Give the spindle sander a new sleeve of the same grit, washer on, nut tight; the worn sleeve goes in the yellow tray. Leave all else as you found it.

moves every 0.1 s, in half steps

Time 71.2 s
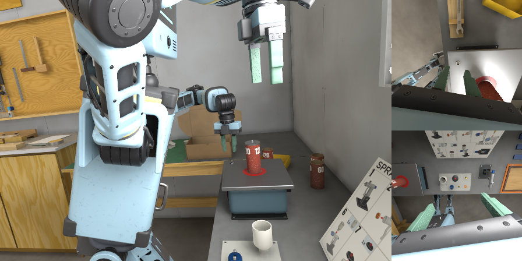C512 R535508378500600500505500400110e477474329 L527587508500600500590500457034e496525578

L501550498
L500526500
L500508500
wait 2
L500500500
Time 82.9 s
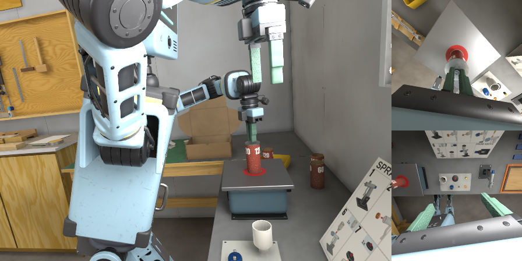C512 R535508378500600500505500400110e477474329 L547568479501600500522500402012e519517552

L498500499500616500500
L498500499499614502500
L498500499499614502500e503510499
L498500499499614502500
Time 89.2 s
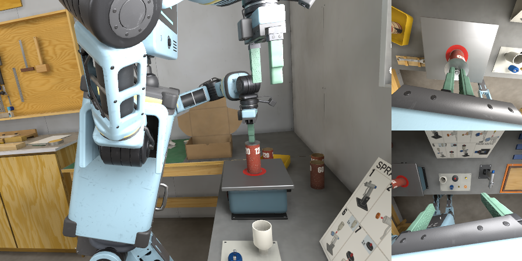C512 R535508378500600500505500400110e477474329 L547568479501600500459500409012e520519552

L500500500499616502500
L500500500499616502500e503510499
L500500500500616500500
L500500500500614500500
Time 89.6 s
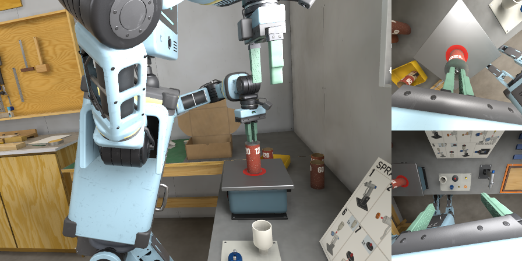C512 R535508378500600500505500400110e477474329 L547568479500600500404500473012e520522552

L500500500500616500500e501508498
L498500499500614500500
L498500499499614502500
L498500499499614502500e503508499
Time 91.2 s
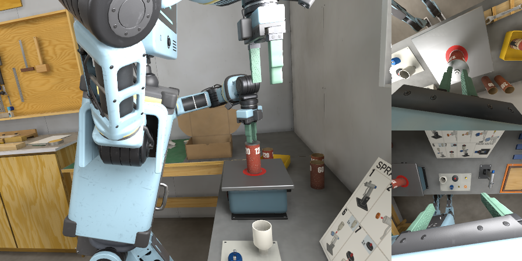C512 R534508378500600500505500400110e477474329 L547569479501600500570500571022e521528551

hold
hold
hold
hold
L500500500500452500500
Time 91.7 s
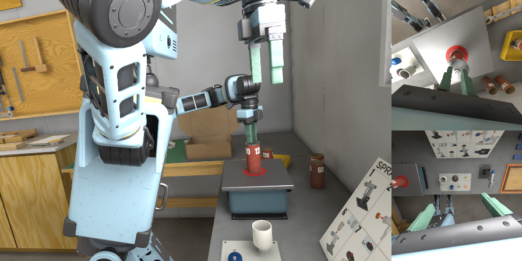C512 R534508378500600500505500400110e477474329 L547569479500600500570500571022e521528551

L502500501502402501500e500490500
L502500501502384501500
L500500500501384498500
L498500499501384498500e499490502
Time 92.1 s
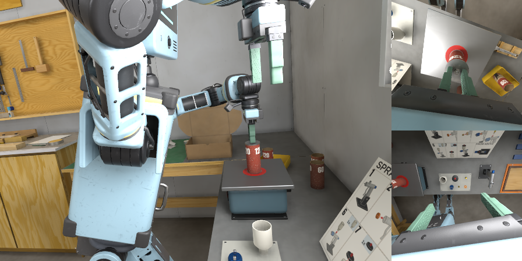C512 R535508378500600500505500400110e477474329 L547569479500600500499500600022e521527551

L500500500500384500500
L500500500500384500500
L500498500500384500500e497488501
L500500500500384500500
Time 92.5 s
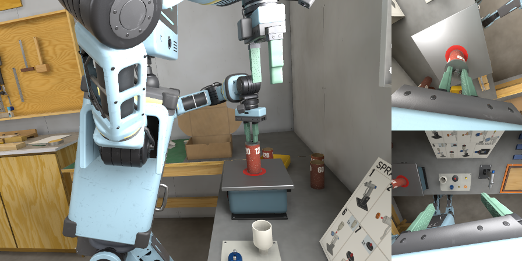C512 R535508378500600500505500400110e477474329 L547569479500600500423500564022e521525552

L500500500501384498500
L500502500500384500500e498488499
L500500500500384500500
L500498500500384500500
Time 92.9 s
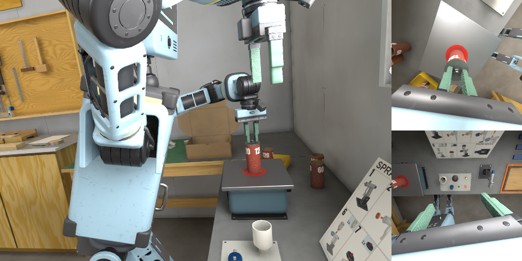C512 R535508378500600500505500400110e477474329 L547569479501600500402500482022e520522552

L498500499500384500500e498488499
L500500500500384500500
L500500500500384500500
L500500500500384500500e498488499
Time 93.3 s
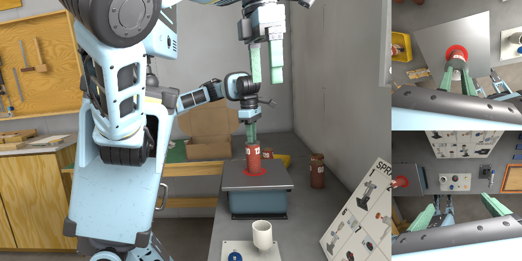C512 R534508378500600500505500400110e477474329 L547569479500600500450500413022e520520552

L500500500500382500500
L500500500500384500500
L500500500500384500500e498486499
L500500500500384500500
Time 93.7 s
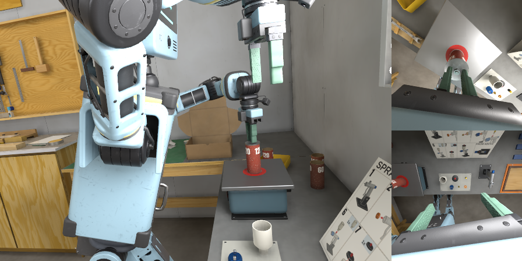C512 R535508378500600500505500400110e477474329 L547569479500600500535500407022e520517552

L500500500500384500500
L500498500500384500500e496484498
L500500500500392500478
L500500500500432500500
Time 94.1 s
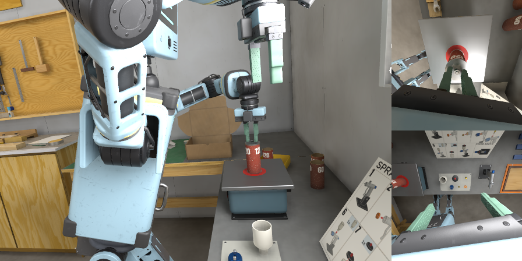C512 R534508378500600500505500400110e477474329 L547568479500600500594500465018e519514552

L500502500500476500500
hold
hold
hold
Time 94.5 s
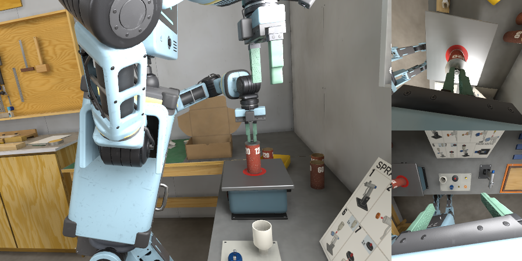C512 R535508378500600500505500400110e477474329 L547569479500600500597500475012e519514552

L500502500500548500500e500502500
L500502500500596500500
L500502500500614500500
L500502500500614500500e504514500
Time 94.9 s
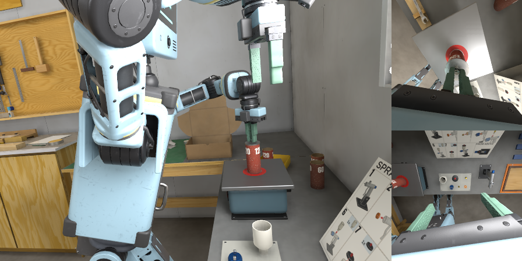C512 R534508378500600500505500400110e477474329 L547569479500600500560500420012e519516552

L500502500500614500500
L500502500500614500500
L500502500500616500500e503512499
L500502500500616500500
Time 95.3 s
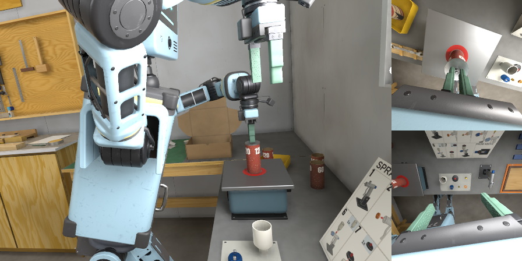C512 R534508378500600500505500400110e477474329 L547569479501600500479500402012e520519552

L500502500500614500500e501506498
L500502500500614500500
L500502500499616502500
L500502500500616500500
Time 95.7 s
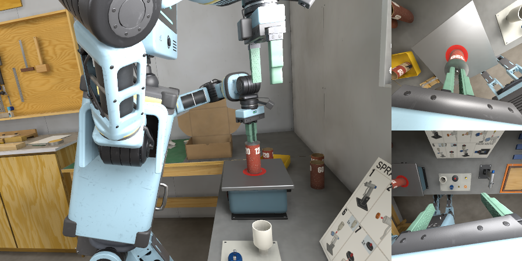C512 R534508378500600500505500400110e477474329 L547569479500600500412500453012e520521552

L500502500500616500500e503510499
L500502500500614500500
L498502499500612500500
L498502499500614500500e502508496
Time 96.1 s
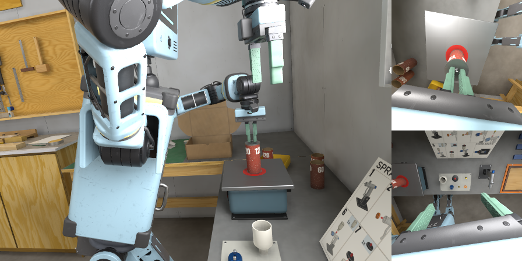C512 R535508378500600500505500400110e477474329 L547569479501600500407501536012e521524552

L498502499500614500500
L498502499500614500500
L498502499502616501500e504508497
L498502499502614501500
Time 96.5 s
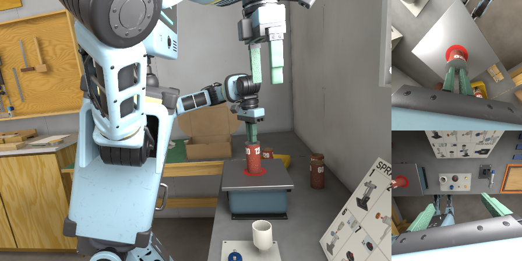C512 R535508378500600500505500400110e477474329 L547569479501600500467500594012e521526551

L498502499499614502500
L498502499499614502500e501506498
L498502499501616503500
L498502499500610500500
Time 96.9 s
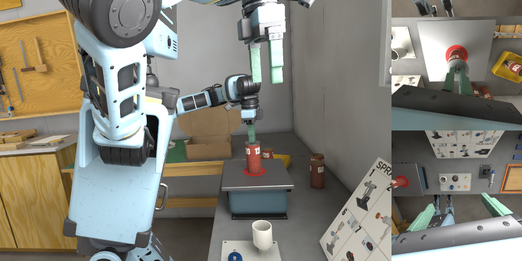C512 R534508378500600500505500400110e477474329 L547569479500600500549500587012e521527551

L498502499500574500500
L497502501500536500510
L497502501500514500500
hold
